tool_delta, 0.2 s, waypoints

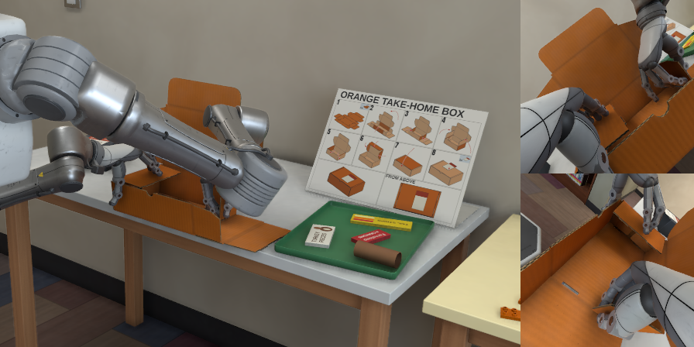R -66 609 1574, 20 98 -8, -82 21 54, 0, tips 17 42 133, 24 56 131, 6 57 130, -15 121 130. L -274 569 1637, 30 88 36, -62 47 -63, 104, tips 7 28 122, 24 -108 136, 6 -109 135, -11 -109 132. Base. Camera 1394, 1 31 95, 100 -4 0

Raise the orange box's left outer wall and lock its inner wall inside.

R502500515507505498500t504519492i499496498m500491496r501500501 L500499502500501500500t499497501i500506500m500505500r500507500 B500499500
